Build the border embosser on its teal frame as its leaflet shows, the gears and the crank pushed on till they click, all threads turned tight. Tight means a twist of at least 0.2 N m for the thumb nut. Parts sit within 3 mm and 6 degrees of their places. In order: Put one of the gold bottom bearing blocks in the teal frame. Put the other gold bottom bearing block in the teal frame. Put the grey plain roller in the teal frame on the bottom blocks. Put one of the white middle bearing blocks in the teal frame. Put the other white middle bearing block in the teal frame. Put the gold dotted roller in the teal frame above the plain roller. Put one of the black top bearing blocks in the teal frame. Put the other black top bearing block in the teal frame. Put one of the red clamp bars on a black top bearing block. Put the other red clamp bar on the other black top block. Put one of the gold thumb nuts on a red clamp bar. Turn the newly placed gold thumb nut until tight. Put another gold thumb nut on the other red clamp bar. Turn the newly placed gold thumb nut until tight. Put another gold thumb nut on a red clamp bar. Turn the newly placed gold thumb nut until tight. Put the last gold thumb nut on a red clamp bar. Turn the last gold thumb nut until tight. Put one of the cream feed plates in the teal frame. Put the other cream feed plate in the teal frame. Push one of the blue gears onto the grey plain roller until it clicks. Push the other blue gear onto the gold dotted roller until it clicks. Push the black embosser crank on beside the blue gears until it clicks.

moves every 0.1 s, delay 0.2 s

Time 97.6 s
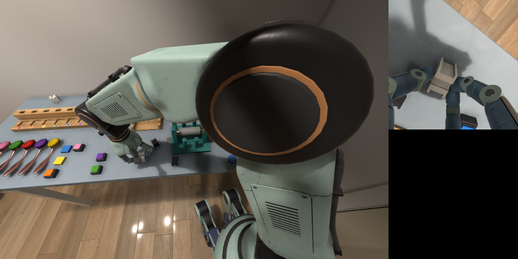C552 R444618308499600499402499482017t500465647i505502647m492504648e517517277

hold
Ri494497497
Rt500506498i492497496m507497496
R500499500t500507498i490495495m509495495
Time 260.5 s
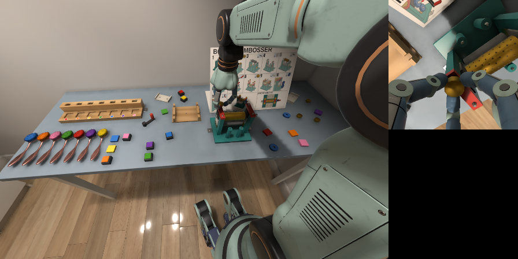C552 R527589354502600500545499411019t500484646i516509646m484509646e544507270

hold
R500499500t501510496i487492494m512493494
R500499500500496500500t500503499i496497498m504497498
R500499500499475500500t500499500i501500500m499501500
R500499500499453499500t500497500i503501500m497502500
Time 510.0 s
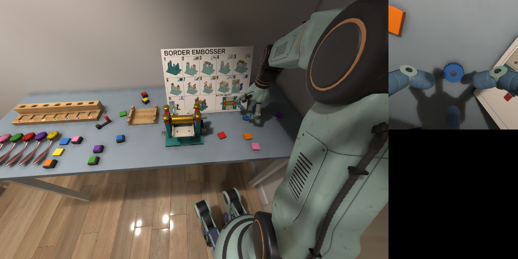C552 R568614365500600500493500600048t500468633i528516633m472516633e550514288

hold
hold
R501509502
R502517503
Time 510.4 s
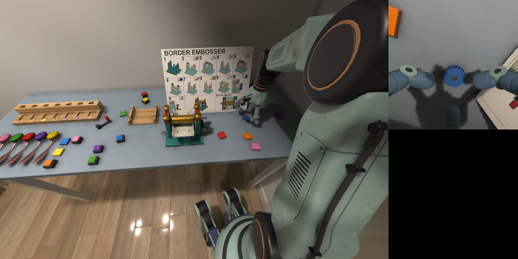C552 R568616365500600500493500600048t500468633i528516633m472516633e550514288

R502519503
R501517501
R500513500
R500510500
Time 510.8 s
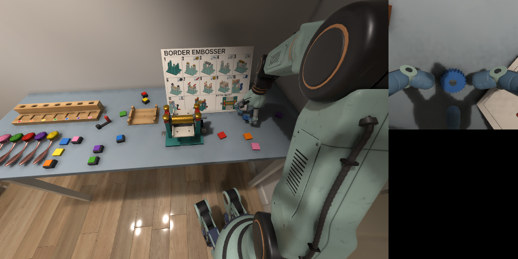C552 R568622366500600500493500600048t500468633i528516633m472516633e551517292

R500507500
R500505500
hold
R500502500
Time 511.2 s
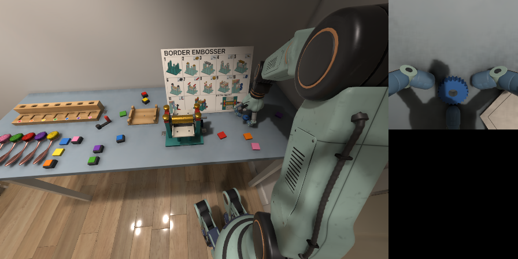C552 R568626366500600500493500600048t500468633i528516632m472516633e551517293

Rt500504500i495498500m504498500
hold
Rt500504500m504498500
Rt500505500i496498500m504498500
Rt500506501i497498501m504498501
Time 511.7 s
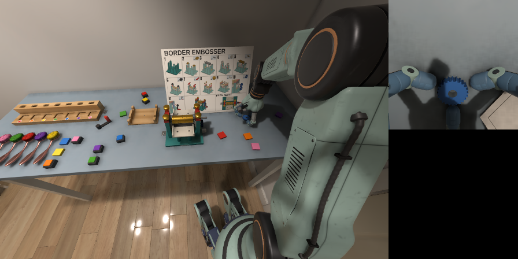C552 R568626366500600500493500600041t500471632i524514632m475514632e551517294

Ri497498501
Ri497498501m504498501
Rt500498500i500499500m501500500
Rt500500498i497498498m503498498
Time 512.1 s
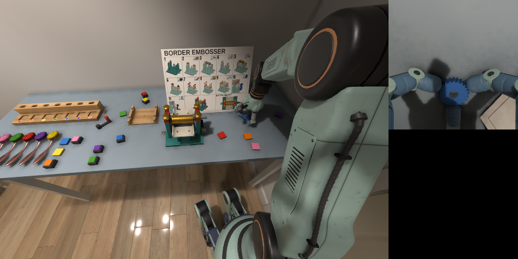C552 R568626366500600500492500600032t500477633i521512633m479512633e551517294

Rt500502498i495497497m505497497
hold
R500499499t500503499
R500497500t500503499
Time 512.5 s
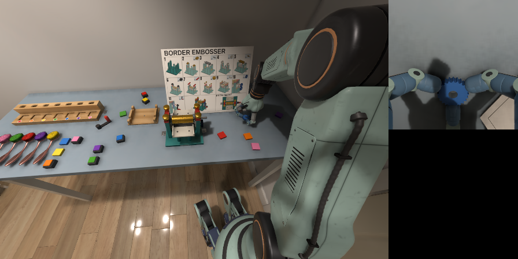C552 R568627366500600500493500600030t500476632i520511631m480511632e551517294

R500495500
R500493500
R500491500
R500490500
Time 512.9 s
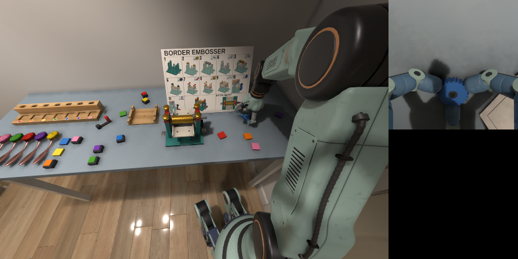C552 R568625366500600500492500600030t500477632i520511632m480511632e551517293

R500493500
hold
hold
hold
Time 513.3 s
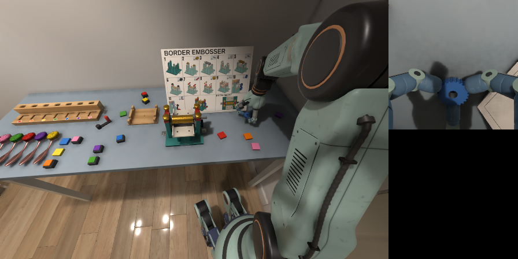C552 R568622366500600500493500600030t500477632i520512632m480511632e551516291

R500490500
R500479500
R500469499499500501500
R498462499499502503500
R490461495498509510500
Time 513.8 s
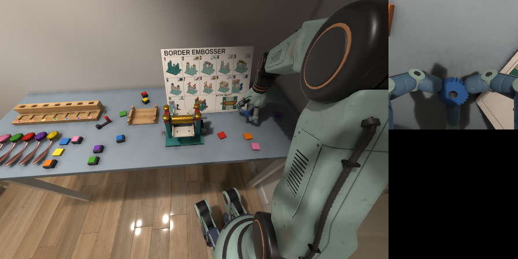C552 R568614366500600500492500600030t500477632i520512632m480511632e551514288

R480464491496517518500
R474476489493523524500
R471490488491525527500
R470498488488525528500
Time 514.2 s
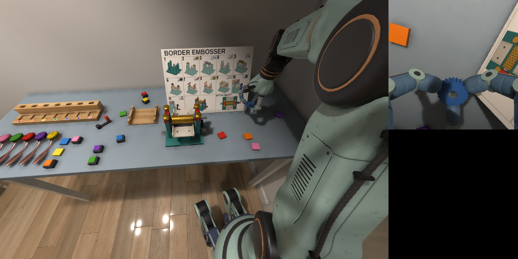C552 R560599363476597497515506599030t500477632i520512632m480511632e551512284

R470501487485525528500
R470502487482523529500
R469503488480521529500
R469503488477519528500i496496498m504497498
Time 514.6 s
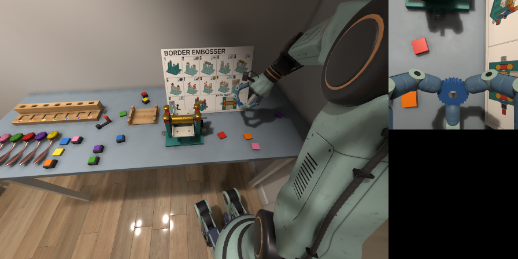C552 R546598357438579495540537584030t500477632i520512632m480511632e554513286

R469503487475517528500
R469503487474515527500
R469504487473512527500
R470505488473509526500
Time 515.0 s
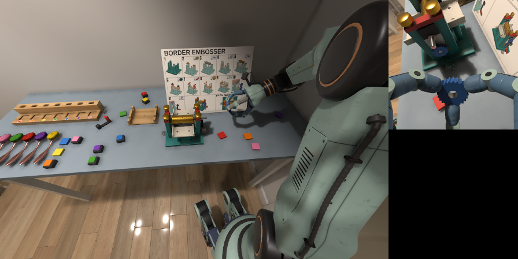C552 R534598352414550493538573557030t500476632i520511632m480510632e557517293

R473506490475506523500
R478507491478503519500
R483508493483502515500
R490510495490501509500
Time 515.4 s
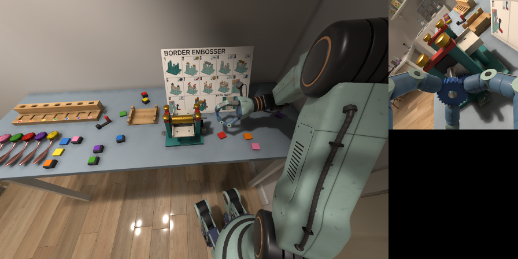C552 R520599347401510492508598516030t500476632i520511632m480510632e559524303

R495512497495500505500
R498509499
hold
hold
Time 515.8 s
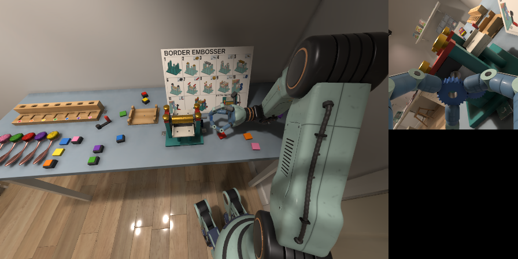C552 R517603346400499492499600506030t500476632i520511632m480510632e559529308

hold
R497500500
R495499500
R496499500
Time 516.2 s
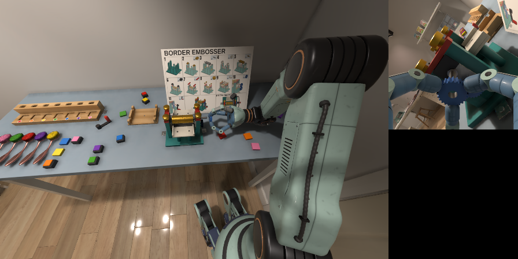C552 R516603346400500492499600506030t500476632i520511632m480510632e559529308

R497499500
hold
hold
hold
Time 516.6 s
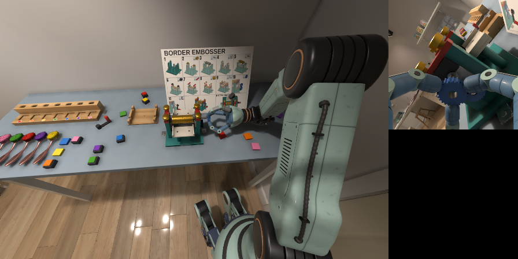C552 R515603346400500492499600506030t500476632i520511632m480510632e558529308

R499500500
R498500500
R497500500
R497500500
R496500500
R496500500
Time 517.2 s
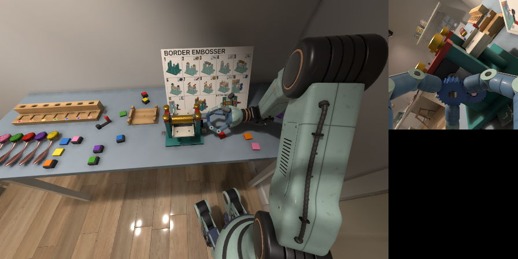C552 R514603346400500492499600506030t500476632i520511632m480510632e558529308

hold
hold
hold
R499500500
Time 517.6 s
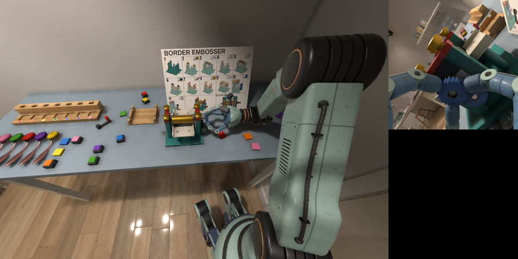C552 R513603346400500492499600506030t500476632i520511632m480510632e557528308

R497500500
R495500500
R494500499
R493500499
R493500500
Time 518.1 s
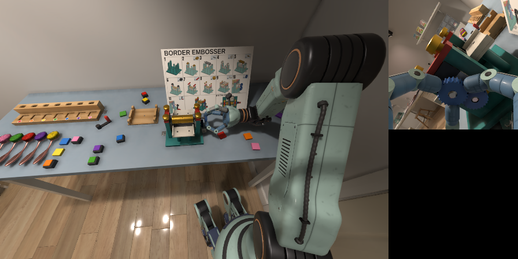C552 R510603345400500492499600506030t500476632i520511632m480510632e556528308

R494500500500501500500
R494500500
R495500499
R496500499
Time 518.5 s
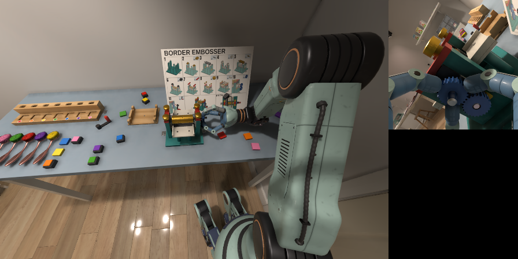C552 R508603345400500493499600506030t500476632i520511632m480510632e555528307

R497500500
R497500500
hold
hold
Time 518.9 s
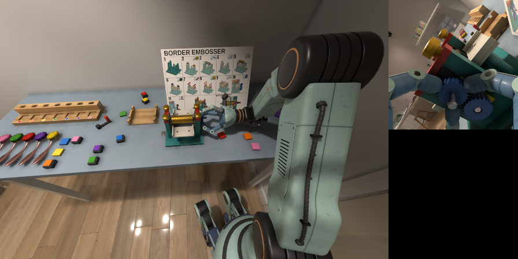C552 R507603345400500493499600506030t500477632i520511631m480510631e554528307

hold
R499500500
R501500500
R503500500
R504500500
R505500500
R504500501
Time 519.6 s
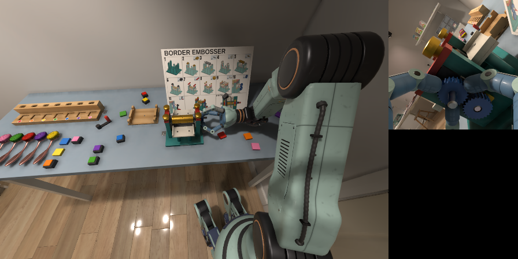C552 R508603345400500493499600506030t500476632i520511632m480510632e555528307

hold
hold
R500500500
R497500500i497498499m503498499
Rt500501500i499499500m501499500
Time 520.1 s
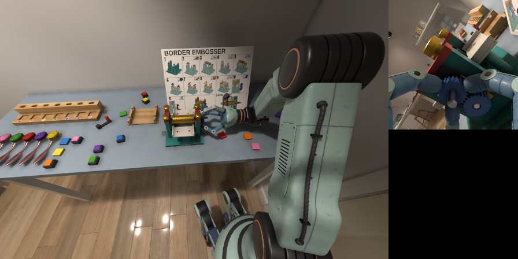C552 R508603345400500493499600506030t500476632i520511632m480510632e555528307

Rt500499500i501501500m499501500
Rt500496500i503502500m497502500
Rt500494500i505502500m496503500
Rt500494500i505503500m495504500
Rt500497500m497503500
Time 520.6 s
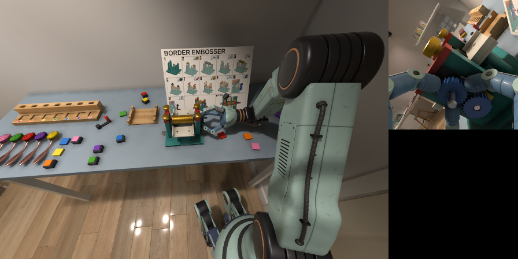C552 R508603345400500493499600506037t500473632i522512632m477512632e555528307

hold
hold
R503500500
R507500500
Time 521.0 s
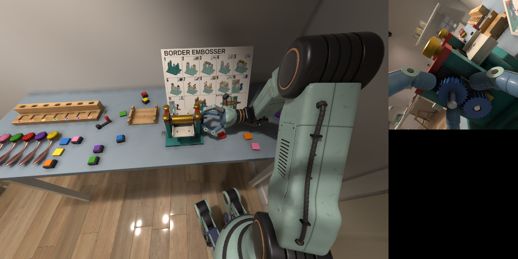C552 R508603345400500493499600506044t500469632i526514632m474515632e555528307

R510499501
R513498501
R516498501
R517496502
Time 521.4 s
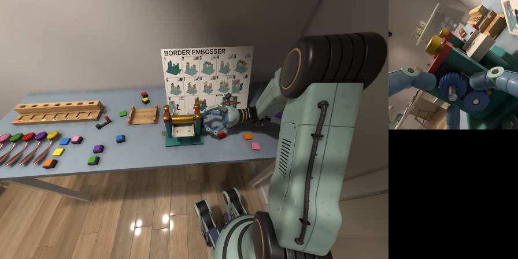C552 R512602345400500493499600506044t500470632i526515632m474515632e557528307

R511488501
R504478500
R500468499
R498461499501500499500t500503500i496498500m503498500
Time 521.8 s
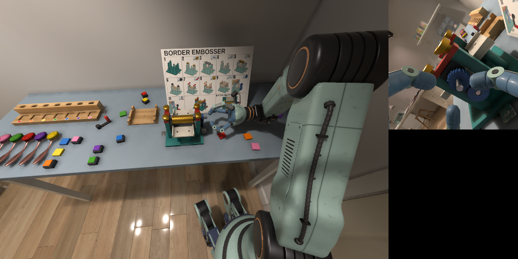C552 R517595346400500493500600506044t500470632i526515632m474515632e558525304

R489454497503500496500
R478453495505499491500t500504500i497499500
R462467491509499484500i498499499m502499499
R449482488513498478500t500504499i496498498m504498498
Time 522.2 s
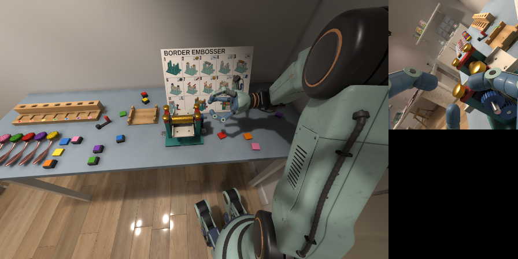C552 R510577345401511492510599512037t500473632i523513632m477513632e552515289

R443492487514497475500t500500499i499499500m502499500
R443497488514496474500t500502499i496498499m504498499
R442498488514495474500t500499501i502501501m498501501
R442498487513494474500i502501501m498501501
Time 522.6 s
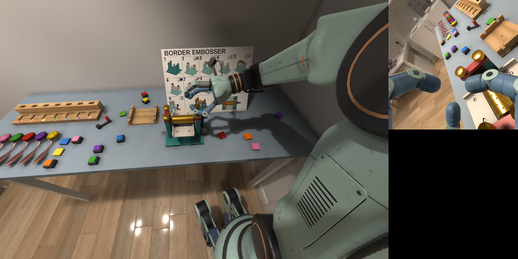C552 R486575339412548493543584533031t500475631i520511631m480512631e545506267

R441498487513493474500
R441498488512492474500
R441498489511491474500
R440498489510490474500
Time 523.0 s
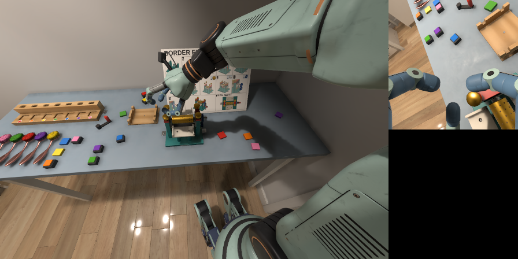C552 R464574334434575494563559550035t500474632i522513632m478513632e546505264

R439499489509489474500
R440499489508489475500
R445500490506490477500
R452500491504491480500
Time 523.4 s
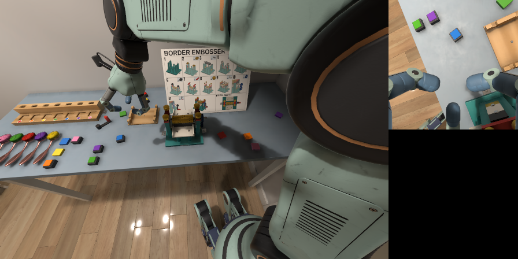C552 R436574328473596498569521569035t500474632i522513632m478513632e527513277

R458505493503492482500
R462518497502493485500
R470532500501495490500
R485544501
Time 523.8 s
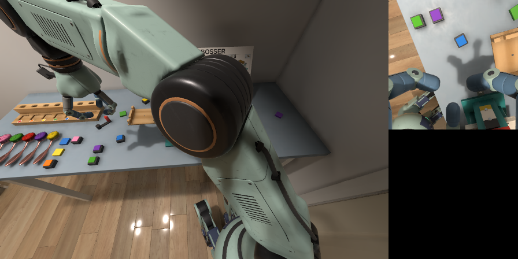C552 R418579326498600500564501577035t500474632i522513632m478513632e497533284

R497546501500499499500
R502538501
R501530501
R500522501
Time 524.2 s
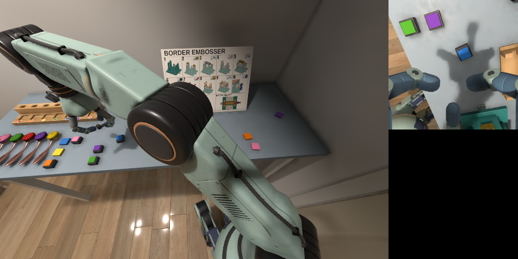C552 R416595326500600501563499578035t500474632i522513632m478513632e493537285

R500515501
hold
hold
hold
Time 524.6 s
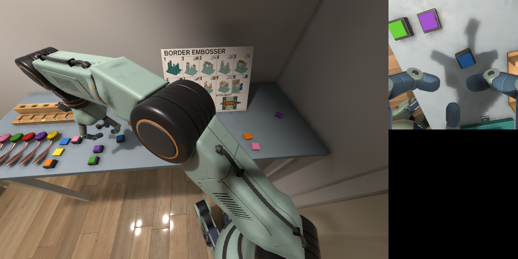C552 R416602326500600501563500578035t500474632i522513632m478513632e494537286

R500500500
B502501500
B508506500
B518514500
B529522500
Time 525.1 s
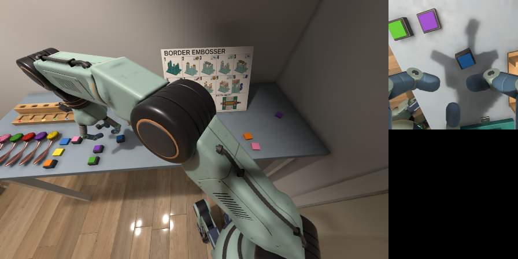C552 R416602326500600501563500578035t500474632i522513632m478513632e493537286

R498502501 B537528500
B541530500
B541530500
B539529500
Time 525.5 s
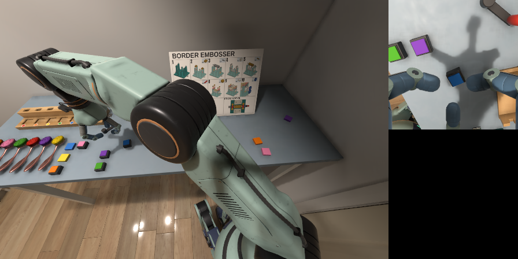C552 R416602326500600501563500578035t500474632i522513632m478513632e494537286

B534525500
B526519500
B515511500
hold
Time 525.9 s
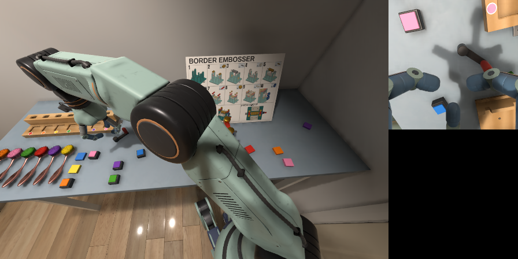C552 R416602326500600500563500578035t500474632i522513632m478513632e493537286

hold
hold
hold
hold
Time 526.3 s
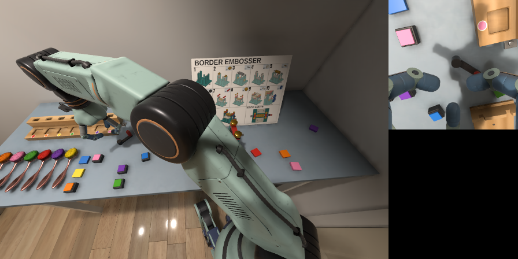C552 R416602326500600501563500578035t500474632i522513632m478513632e494537286

hold
R500507500
R499515500
R499515500
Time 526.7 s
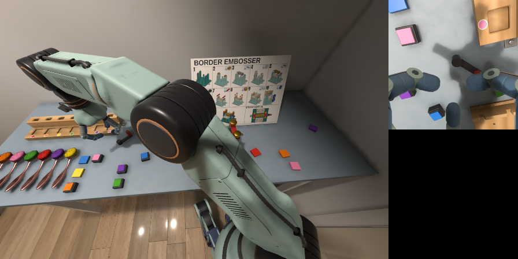C552 R416602326500600501563500578035t500474632i522513632m478513632e494537286

R499512500
R500507500
hold
R500500500499500500500
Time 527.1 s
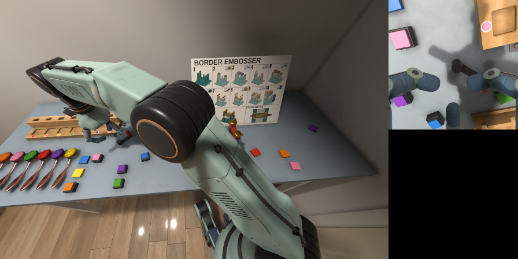C552 R416608326500600500563500578035t500474632i522513632m478513632e493538286

hold
hold
R500509501500501500500t500505500i496498500m504498500
R500518503500502500500t500503499i497499499m503499499
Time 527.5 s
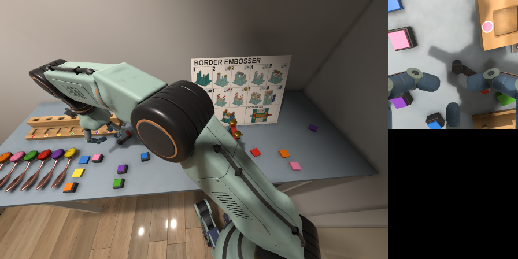C552 R416608326500600500563500578035t500474632i522513632m478513632e493538286

R501522503500503500500t500504500i496498500m504498500
R501521503501503500500t500501499i498499499m502499499
R501518502501503500500t500501501i499499501m501499501
R501513502t500501500i497498499m503498499
